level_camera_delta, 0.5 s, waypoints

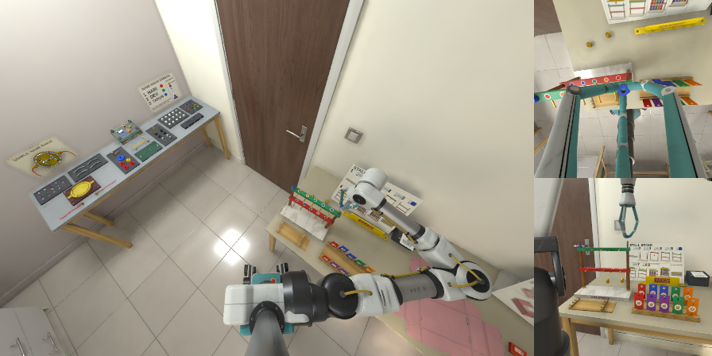R 384 857 360, -1 100 7, 27 8 -96, 16, tips 0 -14 198, 13 8 199, -11 6 199. Base. Camera 1195, 0 85 53, 100 1 0

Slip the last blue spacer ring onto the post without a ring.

R499498483499497500486t500510497i483490493m517493494 B500500500
